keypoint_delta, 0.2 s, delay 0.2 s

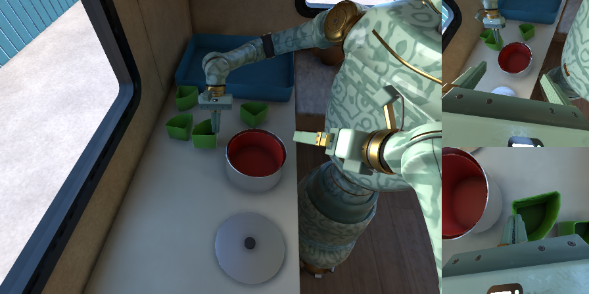R -39 645 561, -3 86 -50, -100 0 6, 2. L 200 401 308, -32 67 67, 92 38 7, 110. Base. Camera 756, -3 80 60, 100 3 0

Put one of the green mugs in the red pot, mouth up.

R513429496493500499502500500 L500500500 B500500500
